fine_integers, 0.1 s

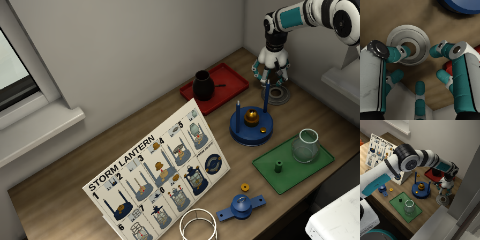R 702 -136 101, -1 1 -100, 99 14 0, 60, tips 0 -38 147, 36 -12 147, 22 30 147, -22 31 147, -36 -12 147. Base. Camera 8 520 1065, 58 -22 -78, -49 -86 -12
70170,-13647,10075,-20589,-23595,-37,5951,0,-3771,14664,3593,-1177,14663,2225,3036,14679,-2215,3079,14666,-3586,-1179,14693,0,0,0

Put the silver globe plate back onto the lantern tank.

69385,-15690,5528,-20647,-23638,-49,5930,0,-3761,14663,3567,-1207,14654,2237,3040,14674,-2218,3029,14660,-3596,-1186,14688,18,2,0
